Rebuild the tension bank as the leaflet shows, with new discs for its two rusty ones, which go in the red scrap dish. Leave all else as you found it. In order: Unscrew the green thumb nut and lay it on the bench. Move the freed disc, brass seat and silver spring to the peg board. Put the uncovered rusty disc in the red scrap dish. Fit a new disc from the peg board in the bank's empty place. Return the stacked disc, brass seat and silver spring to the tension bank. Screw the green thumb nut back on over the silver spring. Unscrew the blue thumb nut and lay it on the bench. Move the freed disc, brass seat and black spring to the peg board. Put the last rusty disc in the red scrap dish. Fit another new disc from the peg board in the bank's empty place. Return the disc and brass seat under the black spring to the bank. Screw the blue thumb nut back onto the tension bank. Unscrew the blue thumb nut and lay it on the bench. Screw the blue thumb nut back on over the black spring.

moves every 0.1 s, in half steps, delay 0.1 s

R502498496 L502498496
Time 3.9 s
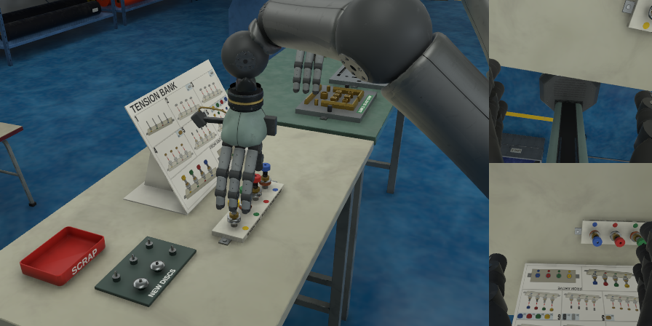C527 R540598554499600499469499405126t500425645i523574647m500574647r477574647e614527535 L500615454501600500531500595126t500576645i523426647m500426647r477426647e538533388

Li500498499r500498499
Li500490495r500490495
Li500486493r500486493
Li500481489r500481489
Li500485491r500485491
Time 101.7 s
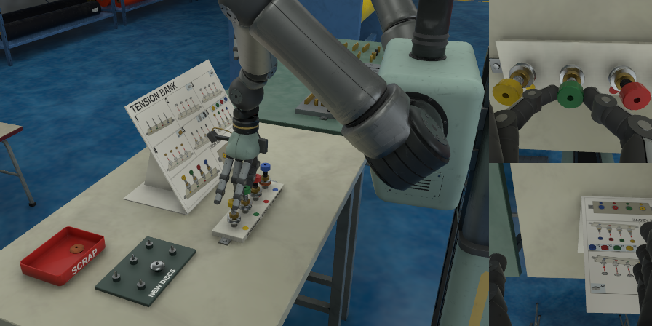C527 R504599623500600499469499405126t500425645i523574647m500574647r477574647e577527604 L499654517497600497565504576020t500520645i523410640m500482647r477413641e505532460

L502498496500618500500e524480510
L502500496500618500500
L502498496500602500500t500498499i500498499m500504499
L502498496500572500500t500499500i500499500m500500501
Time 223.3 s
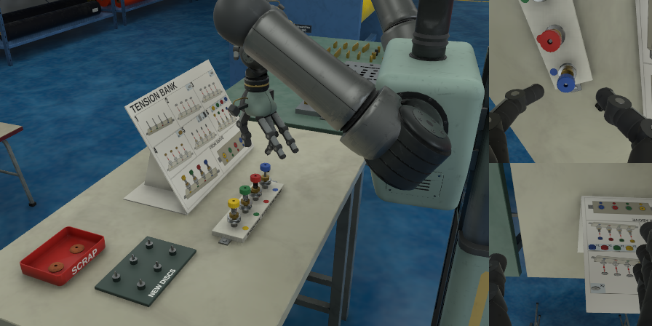C527 R504599623500600499469499405126t500425645i523574647m500574647r477574647e577527604 L506637543502600498423503564055t500537645i523398630m500464647r477398629e500545473

L467458480500408500500t500513500m500488500e504476474
L473466482500422500500t500513500m500488500e507480479
L483476489500450500500t500513500m500489500
Lt500512499m500489499
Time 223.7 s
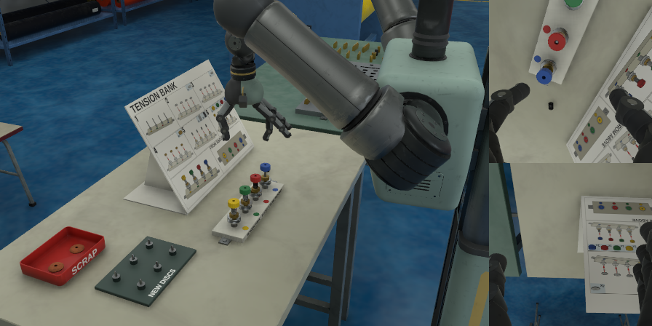C527 R504599623500600499469499405126t500425645i523574647m500574647r477574647e577527604 L499629539503600500400503505084t500551646i523398629m500450647r477397629e500540466

Lt500513499m500489499
Lt500512500m500488500
Lt500512500m500488500
Lt500510500m500489500
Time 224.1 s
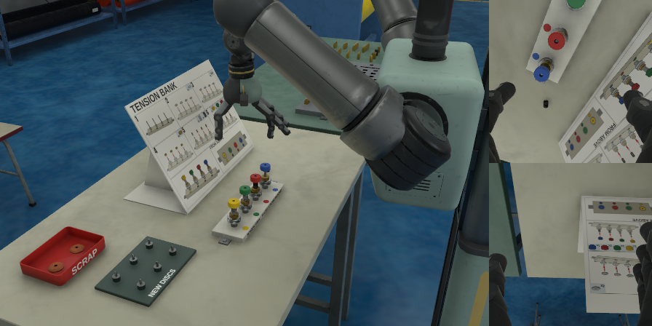C527 R504599623500600499469499405126t500425645i523574647m500574647r477574647e577527604 L499629539504600500400504502113t500566645i523398629m500435647r477397629e500540466

Lt500505501
Lt500505499
hold
L501500498499506502500t500498499m500503500
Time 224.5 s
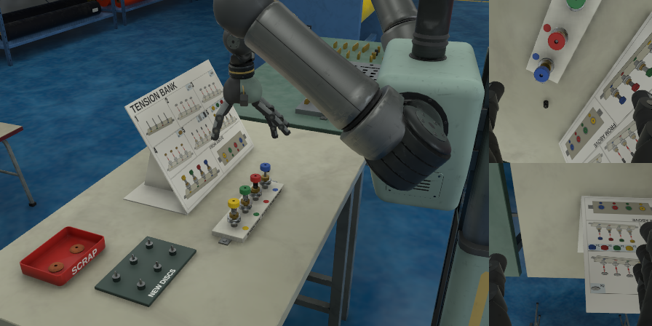C527 R504599623500600499469499405126t500425645i523574647m500574647r477574647e577527604 L499629539504600500400504503126t500574645i523398629m500426646r477397629e500540466

L506506500500542500500t500494500m500506500
L514512504500582500500t500490500m500509500
L517516505500602500500t500489500m500509500
L517516505500602500500t500491500m500510500
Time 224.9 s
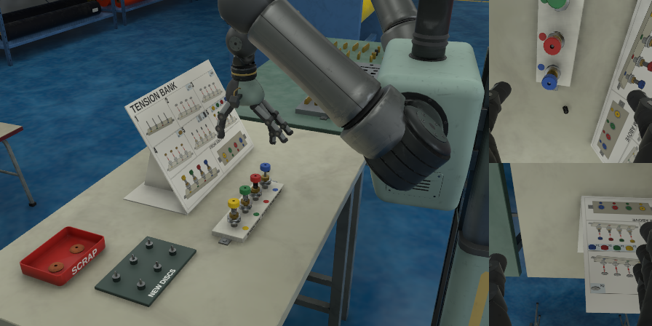C527 R504599623500600499469499405126t500425645i523574647m500574647r477574647e577527604 L500631540503600498410503543114t500566645i523398629m500434647r477397629e502539468

L517516505502602501500t500493500m500510500e525480517
L518518503500602500500t500494500m500511500e527480518
L516516502500602500500t500495500m500511500e526484520
L516516504501602498500t500494500m500511500e527486518
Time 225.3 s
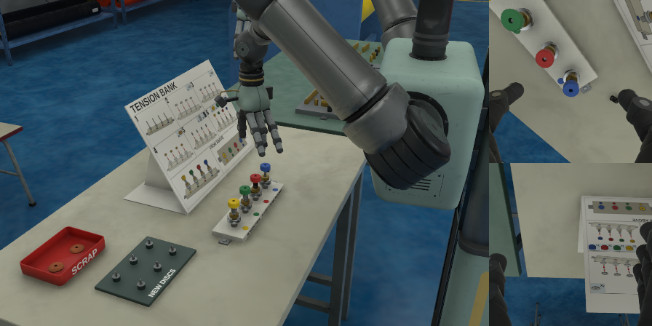C527 R504598623500600499469499405126t500425645i523574647m500574647r477574647e577527604 L504636542500600496477504597090t500557646i523398629m500449647r477397629e509534473

L516516504501602498500t500493499m500511500
L517516505500602500500t500492499m500511500
L517516505502604501500t500492500m500512500
L517516505502604501500t500492500m500512500
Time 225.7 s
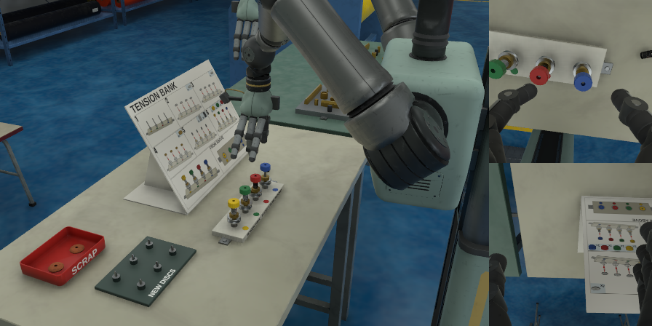C527 R504599623500600499469499405126t500425645i523574647m500574647r477574647e577527604 L507639544498600497544504590072t500550645i523398629m500460647r477397629e514531476

L516516504500602500500t500491500m500512500
L516516504500602500500t500491500m500505500e514500514
L516516504500600500500t500491500m500505500e502504510
L516516502501592498500t500490500m500504500e494508508
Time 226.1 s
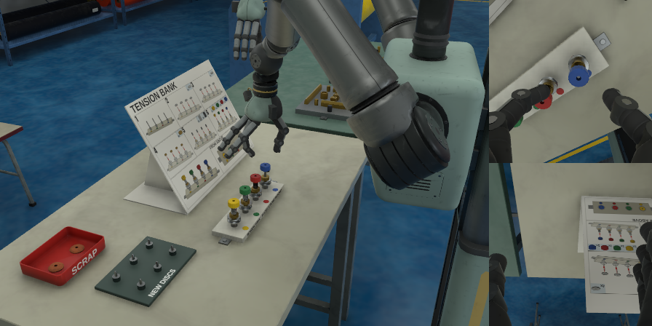C527 R504598623500600499469499405126t500425645i523574647m500574647r477574647e577527604 L511644545497600499597504523050t500540645i523398629m500472647r477397629e519529479

L509508499500556500500t500489500e492508503
L503500497500520500500t500495500e495506502
Lt500497499i500502502m500507498r500503502
Lt500498500i500499500m500501500r500501500
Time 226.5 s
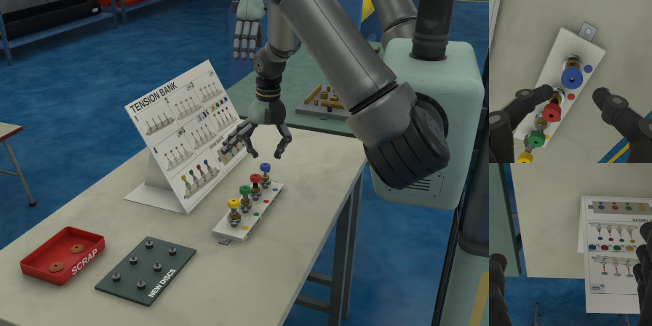C527 R504599623500600499469499405126t500425645i523574647m500574647r477574647e577527604 L512645546497600500600503497037t500531645i523398629m500477646r477398630e518530479

L503502499t500495500m500499500r500499499
L503516499t500497500i500501500m500501500r500499499
L501532498t500496499i500504503m500505499r500502502e480526511
L501538498502498501500t500498500i500499499m500498500r500499500e469534511
